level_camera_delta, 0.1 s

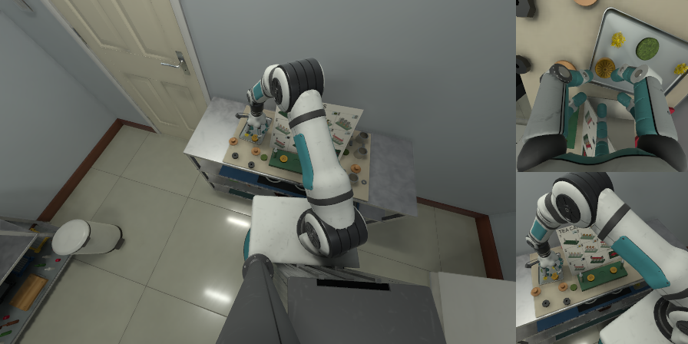R -4 817 617, 1 100 -1, 84 0 54, 55, tips 0 -35 147, 34 -11 146, 21 29 147, -21 29 147, -34 -11 147. Base. Camera 919, 0 92 40, 100 0 0

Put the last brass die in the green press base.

R491521509501499501501t500501500i500500500m501500500r499500500l500500500 B500500500
